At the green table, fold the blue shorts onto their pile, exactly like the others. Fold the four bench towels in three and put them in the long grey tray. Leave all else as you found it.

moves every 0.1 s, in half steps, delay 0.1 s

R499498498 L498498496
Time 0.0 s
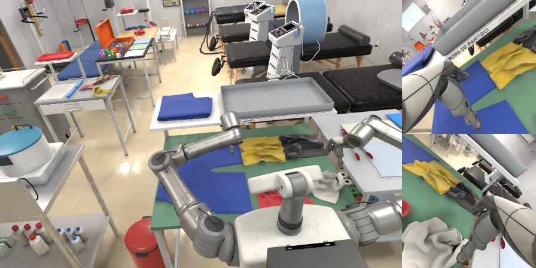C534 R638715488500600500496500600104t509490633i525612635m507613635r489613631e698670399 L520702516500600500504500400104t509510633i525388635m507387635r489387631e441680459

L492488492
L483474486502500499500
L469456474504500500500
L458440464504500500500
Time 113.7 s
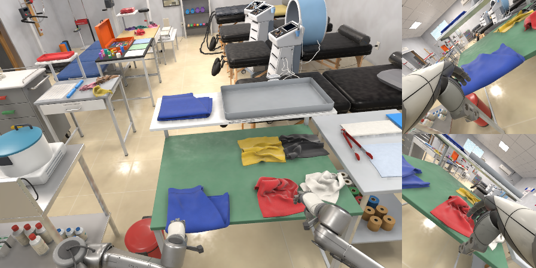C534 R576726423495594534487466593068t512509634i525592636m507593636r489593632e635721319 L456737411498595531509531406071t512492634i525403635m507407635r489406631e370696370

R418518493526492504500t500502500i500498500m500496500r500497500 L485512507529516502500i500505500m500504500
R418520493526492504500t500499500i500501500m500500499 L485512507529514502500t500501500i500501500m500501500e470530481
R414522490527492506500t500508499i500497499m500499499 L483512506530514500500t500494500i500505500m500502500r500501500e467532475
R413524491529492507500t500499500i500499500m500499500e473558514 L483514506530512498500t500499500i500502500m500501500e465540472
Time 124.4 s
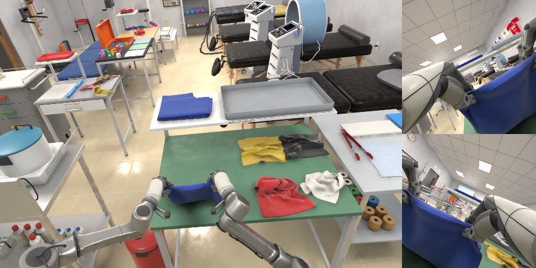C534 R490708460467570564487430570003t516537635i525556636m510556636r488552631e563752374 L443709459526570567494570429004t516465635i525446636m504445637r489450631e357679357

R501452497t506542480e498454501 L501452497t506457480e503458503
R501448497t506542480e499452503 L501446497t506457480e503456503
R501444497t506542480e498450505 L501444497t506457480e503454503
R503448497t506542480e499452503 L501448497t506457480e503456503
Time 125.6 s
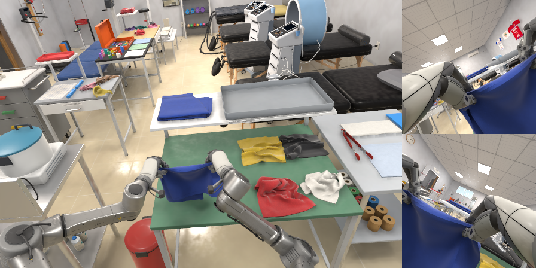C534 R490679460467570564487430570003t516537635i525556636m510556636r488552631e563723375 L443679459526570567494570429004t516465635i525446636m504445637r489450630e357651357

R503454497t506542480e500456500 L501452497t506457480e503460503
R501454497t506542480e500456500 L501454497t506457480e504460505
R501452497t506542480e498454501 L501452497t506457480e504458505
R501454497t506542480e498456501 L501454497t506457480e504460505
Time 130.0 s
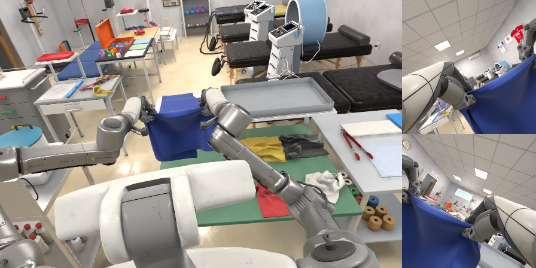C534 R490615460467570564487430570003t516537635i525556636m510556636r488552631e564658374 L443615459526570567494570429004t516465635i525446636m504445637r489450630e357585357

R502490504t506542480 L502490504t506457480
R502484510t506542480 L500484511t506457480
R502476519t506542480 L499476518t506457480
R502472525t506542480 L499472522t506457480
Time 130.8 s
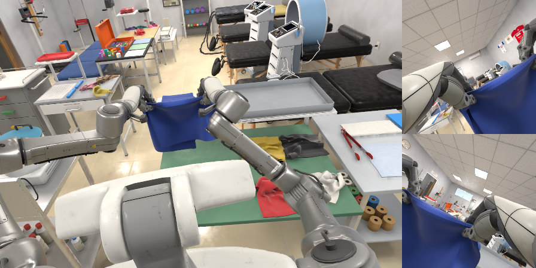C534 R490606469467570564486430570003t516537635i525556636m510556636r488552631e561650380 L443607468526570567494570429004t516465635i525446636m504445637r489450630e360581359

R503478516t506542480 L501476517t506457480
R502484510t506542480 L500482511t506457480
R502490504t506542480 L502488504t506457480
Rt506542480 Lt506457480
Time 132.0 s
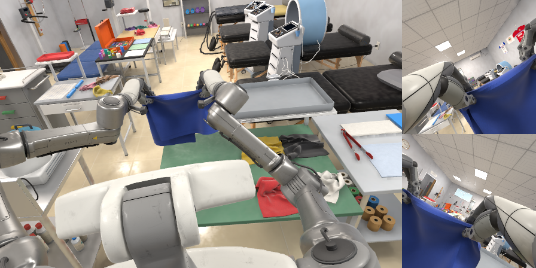C534 R490603472467570564487430570003t516537635i525556636m510556636r488552631e560647382 L443603471526570567495570429004t516465635i525446636m504445637r489450630e362580360

Rt506542480 Lt506457480
Rt506542480 Lt506457480
Rt506542480 Lt506457480
Rt506542480 Lt506457480 B503500500
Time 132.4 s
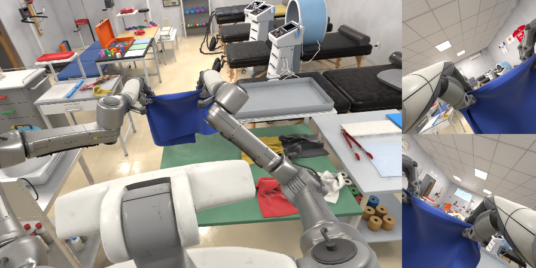C534 R490603472467570564487430570003t516537635i525556636m510556636r488552631e560646382 L443603471526570567495570429004t516465635i525446636m504445637r489450630e362580360

Rt506542480 Lt506457480 B508499500
Rt506542480 Lt506457480 B513499500
Rt506542480 Lt506457480 B517499500
Rt506542480 Lt506457480 B522499500
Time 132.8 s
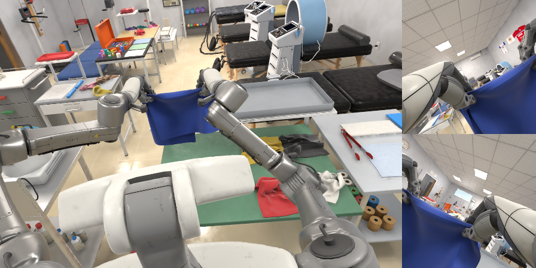C534 R490603477467570564487430570003t516537635i525556636m510556636r488552631e560646387 L443603476526569567495570429004t516465635i525446636m504445637r489450630e362580365

Rt506542480 L501498497t506457480 B526498500
Rt506542480 Lt506457480 B530498500
Rt506542480 Lt506457480 B534497500
Rt506542480 Lt506457480 B539497500
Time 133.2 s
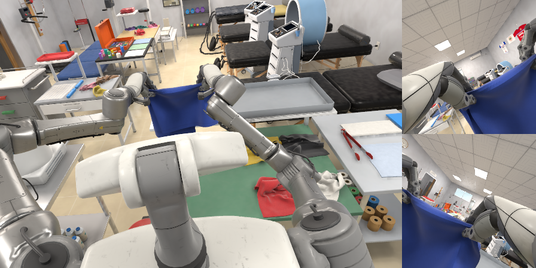C534 R490603490467570564487430570003t516537635i525556636m510556636r488552631e560646399 L443603488526569567495570429004t516465635i525446636m504445637r489450630e362580378

Rt506542480 Lt506457480 B542497500
Rt506542480 Lt506457480 B544497499
Rt506542480 Lt506457480 B546496499
Rt506542480 Lt506457480 B549496500
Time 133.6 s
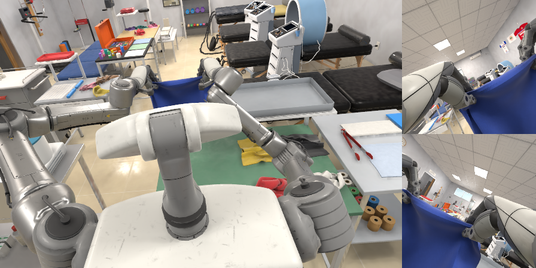C534 R491604509467570564487430570003t516537635i525556636m510556636r488552631e561646418 L444604508526570567495570429004t516465635i525446636m504445637r489450630e363580397

Rt506542480 Lt506457480 B551497500
Rt506542480 Lt506457480 B551497500
Rt506542480 Lt506457480 B551496500
Rt506542480 Lt506457480 B552496500
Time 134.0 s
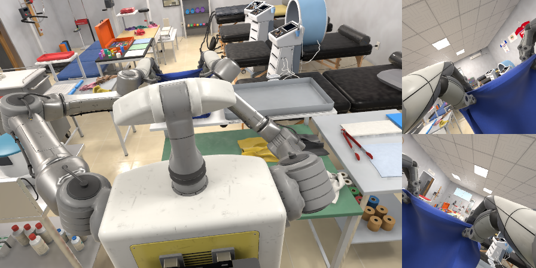C534 R491603530467570564487430570003t516537635i525556636m510556636r488552631e562646439 L444604529526570567495570429004t516465635i525446636m504445637r489450630e363580418

Rt506542480 Lt506457480 B552496500
Rt506542480 Lt506457480 B551496500
Rt506542480 Lt506457480 B549496500
Rt506542480 Lt506457480 B547497500
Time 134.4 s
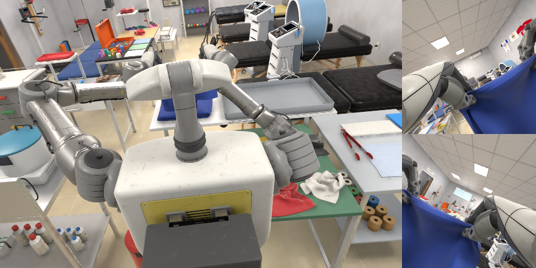C534 R492604552467570564487430570003t516537635i525556636m510556636r488552631e562646461 L445604551526570567495570429004t516465635i525446636m504445637r489450630e364580440

Rt506542480 Lt506457480 B546497500
Rt506542480 Lt506457480 B543497500
Rt506542480 Lt506457480 B540497499
Rt506542480 Lt506457480 B537497499
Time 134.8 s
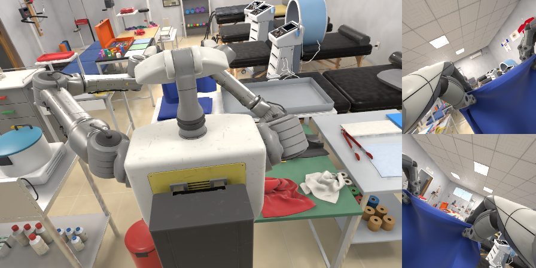C534 R492603571467570564487430570003t516537635i525556636m510556636r488552631e563646480 L445604570526570567495570429004t516465635i525446636m504445637r489450630e364580458

Rt506542480 Lt506457480 B533498500
Rt506542480 Lt506457480 B528498500
Rt506542480 Lt506457480 B524498500
Rt506542480 Lt506457480 B520499500
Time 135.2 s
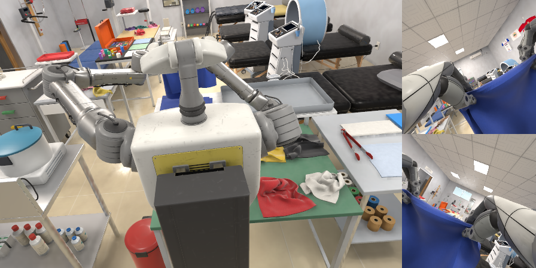C534 R493603583467570564487430570003t516537635i525556636m510556636r488552631e563647492 L445604582526570567495570429004t516465635i525446636m504445637r489450630e364580471

Rt506542480 Lt506457480 B516499500
Rt506542480 Lt506457480 B511499500
Rt506542480 Lt506457480
Rt506542480 Lt506457480
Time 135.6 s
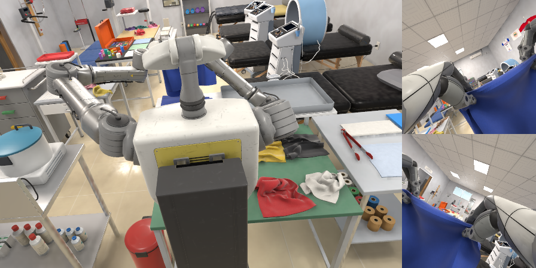C534 R493604588467570564487430570003t516537635i525556636m510556636r488552631e563646497 L446604587526570567495570429004t516465635i525446636m504445637r489450630e364580476

Rt506542480 Lt506457480
Rt506542480 Lt506457480
Rt506542480 Lt506457480
Rt506542480 Lt506457480
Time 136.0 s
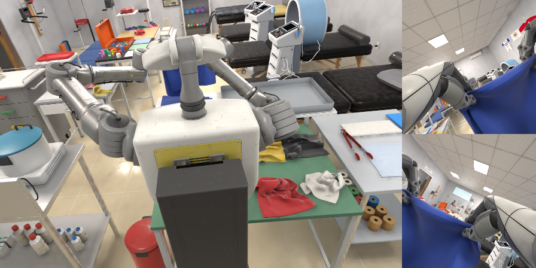C534 R493603587467570564487430570003t516537635i525556636m510556636r488552631e563646497 L445603586526569567495570429004t516465635i525446636m504445637r489450630e365580476

Rt506542480 Lt506457480
Rt506542480 Lt506457480
Rt506542480 Lt506457480
Rt506542480 Lt506457480
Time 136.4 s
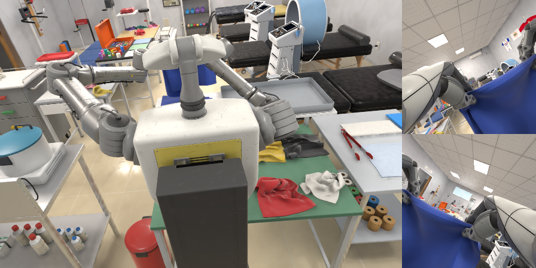C534 R493603588467570564487430570003t516537635i525556636m510556636r488552631e563646497 L446603587526570567495570429004t516465635i525446636m504445637r489450630e365580476

Rt506542480 Lt506457480
Rt506542480 Lt506457480
Rt506542480 Lt506457480
Rt506542480 Lt506457480
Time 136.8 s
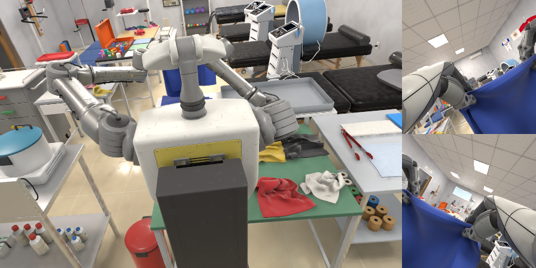C534 R493603588467570564487430570003t516537635i525556636m510556636r488552631e563646497 L445603587526570567495570429004t516465635i525446636m504445637r489450630e365580476

Rt506542480 Lt506457480
Rt506542480 Lt506457480
Rt506542480 Lt506457480
Rt506542480 Lt506457480
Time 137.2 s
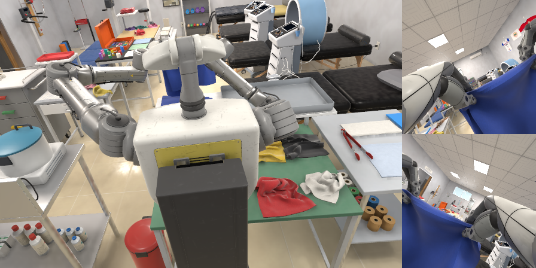C534 R493603588467570564487430570003t516537635i525556636m510556636r488552631e563646497 L446603587526570567495570429004t516465635i525446636m504445637r489450630e365580476

Rt506542480 Lt506457480
Rt506542480 Lt506457480
Rt506542480 Lt506457480
Rt506542480 Lt506457480
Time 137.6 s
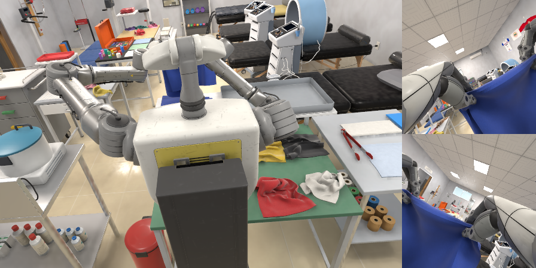C534 R493603588467570564487430570003t516537635i525556636m510556636r488552631e563646497 L445603587526570567495570429004t516465635i525446636m504445637r489450630e365580476

Rt506542480 Lt506457480
Rt506542480 Lt506457480
Rt506542480 Lt506457480
Rt506542480 Lt506457480
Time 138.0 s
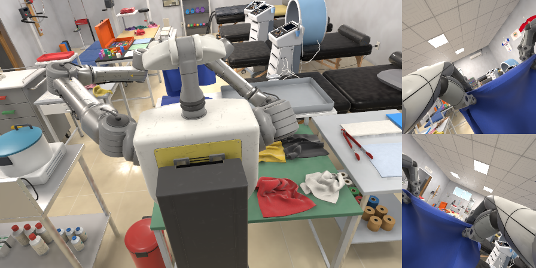C534 R493603588467570564487430570003t516537635i525556636m510556636r488552631e563646497 L446603587526570567495570429004t516465635i525446636m504445637r489450630e365580476

Rt506542480 Lt506457480
Rt506542480 Lt506457480
Rt506542480 Lt506457480
Rt506542480 Lt506457480
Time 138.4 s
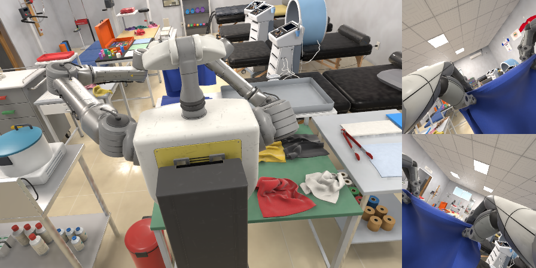C534 R493603588467570564487430570003t516537635i525556636m510556636r488552631e563646497 L446603587526570567495570429004t516465635i525446636m504445637r489450630e365580476

Rt506542480 Lt506457480
Rt506542480 Lt506457480
Rt506542480 Lt506457480
Rt506542480 Lt506457480
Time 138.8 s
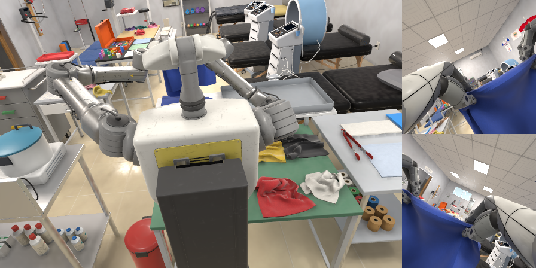C534 R493603588467570564487430570003t516537635i525556636m510556636r488552631e563646497 L446603587526570567495570429004t516465635i525446636m504445637r489450630e365580476

Rt506542480 Lt506457480
Rt506542480 Lt506457480
Rt506542480 Lt506457480
Rt506542480 Lt506457480
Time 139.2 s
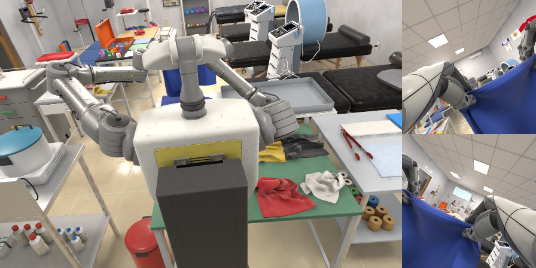C534 R493603588467570564487430570003t516537635i525556636m510556636r488552631e563646497 L446603587526570567495570429004t516465635i525446636m504445637r489450630e365580476

Rt506542480 Lt506457480
Rt506542480 Lt506457480
Rt506542480 Lt506457480
Rt506542480 Lt506457480
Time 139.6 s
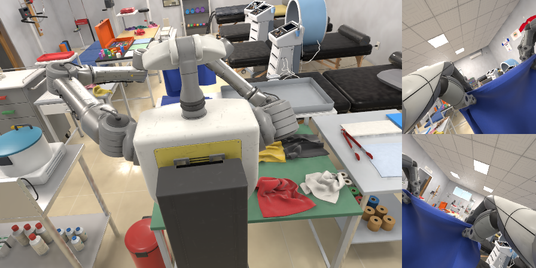C534 R493603588467570564487430570003t516537635i525556636m510556636r488552631e563646497 L446603587526570567495570429004t516465635i525446636m504445637r489450630e365580476

Rt506542480 Lt506457480
Rt506542480 Lt506457480
Rt506542480 Lt506457480
Rt506542480 Lt506457480
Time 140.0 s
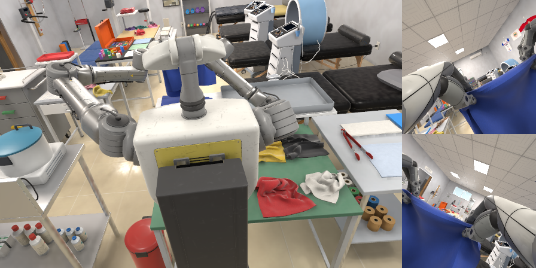C534 R493603588467570564487430570003t516537635i525556636m510556636r488552631e563646497 L446603587526570567495570429004t516465635i525446636m504445637r489450630e365580476

Rt506542480 Lt506457480
Rt506542480 Lt506457480
Rt506542480 Lt506457480
Rt506542480 Lt506457480
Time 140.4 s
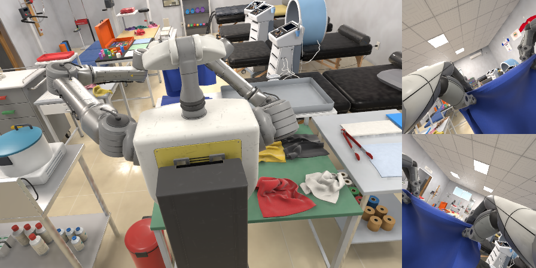C534 R493603588467570564487430570003t516537635i525556636m510556636r488552631e563646497 L446603587526570567495570429004t516465635i525446636m504445637r489450630e365580476

Rt506542480 Lt506457480
Rt506542480 Lt506457480
Rt506542480 Lt506457480
Rt506542480 Lt506457480
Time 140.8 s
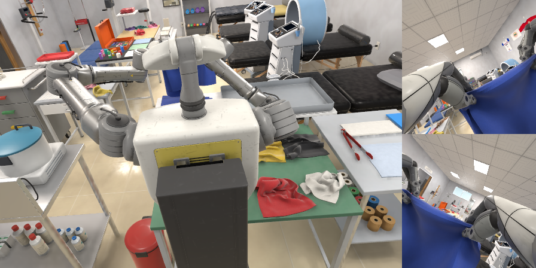C534 R493603588467570564487430570003t516537635i525556636m510556636r488552631e563646497 L446603587526570567495570429004t516465635i525446636m504445637r489450630e365580476

Rt506542480 Lt506457480
Rt506542480 Lt506457480
R499498503t506542480 L499498503t506457480
R495498513t506542480 L493498514t506457480
R488498527t506542480 L487498530t506457480
R482500539500502500500t506542480 L482500543500502500500t506457480
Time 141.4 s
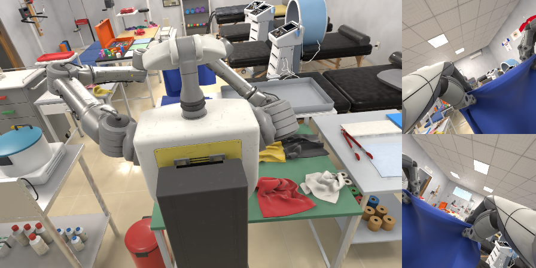C534 R492603590467570564487430570003t516537635i525556636m510556636r488552631e561645498 L444603589526570567495570429004t516465635i525446636m504445637r489450630e365581477

R479502547t506542480 L480502548t506457480
R480502548t506542480 L478502549t506457480
R484502547t506542480 L483500549t506457480e527518527
R487502545t506542480 L486500548500502500500t506457480
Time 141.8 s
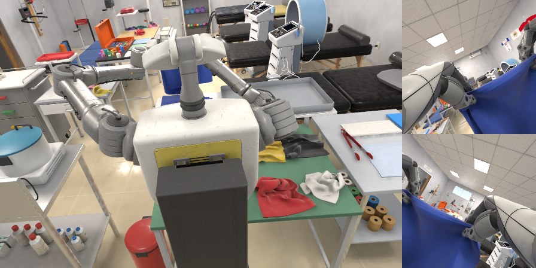C534 R487604601468570564487430570003t516537635i525556636m510556636r488552631e554641501 L440604600527570566494570429004t516465635i525446636m504445637r489450630e369584481

R492502545503502501500t506542480 L491502548t506457480
R494502546t506542480 L493502547t506457480
R495506548500502500500t506542480 L494506551503500501500t506457480
R497508552t506542480 L497506552t506457480
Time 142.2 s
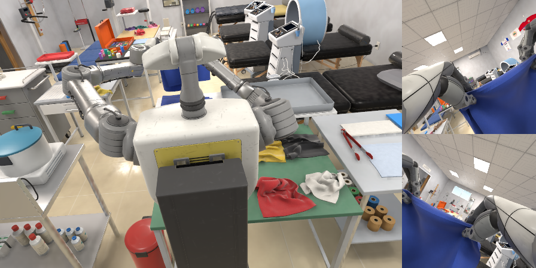C534 R485606612468570564488430570003t516537635i525556636m510556636r488552631e549636503 L438606612528570566493570429004t516465635i525446636m504445637r489450630e375589486

R500510555t506542480 L498508555t506457480
R502512558t506542480 L500512559t506457480
R504514553t506542480 L502516554t506457480
R502520545t506542480 L502518543t506457480
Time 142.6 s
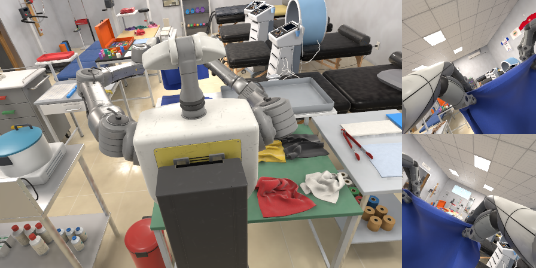C534 R484609625469570564488430571003t516537635i525556636m510556636r488552631e542629505 L437609625528570566492570429004t516465635i525446636m504445637r489450630e386596494

R501526528t506542480 L501524526t506457480
R500530511t506542480 L500530511t506457480
R503540501t506542480 L501540502t506457480
R503550497t506542480 L503548497t506457480
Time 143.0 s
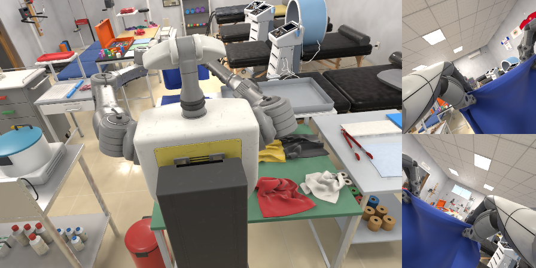C534 R484615631469570564488430571003t516537635i525556636m510556636r488552631e538629505 L437615631527570566492570429004t516465635i525446636m504445637r489450630e392604496

R504550498t506542480 L503550497t506457480
R504542498t506542480 L503542497t506457480
R503524497t506542480 L503526497t506457480
R501508493t506542480 Lt506457480
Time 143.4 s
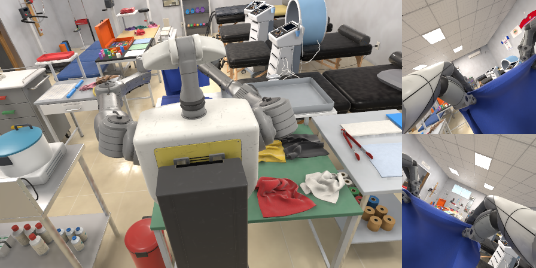C534 R484626631469570564488430570003t516537635i525556636m510556636r488552631e537634503 L437626631527570566493570429004t516465635i525446636m504445637r489450630e394613496

Rt506542480 Lt506457480
Rt506542480 Lt506457480
Rt506542480 Lt506457480
Rt506542480 Lt506457480
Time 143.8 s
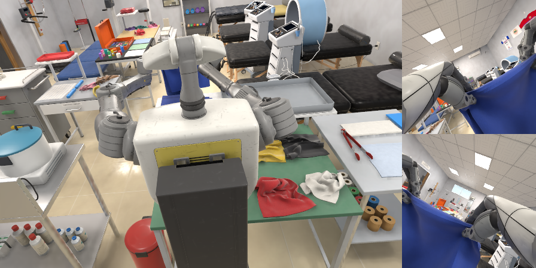C534 R484626631469570564488430570003t516537635i525556636m510556636r488552631e537634503 L437626631527570566493570429004t516465635i525446636m504445637r489450630e394614496

Rt506542480 Lt506457480
Rt506542480 Lt506457480
Rt506542480 Lt506457480
Rt506542480 Lt506457480
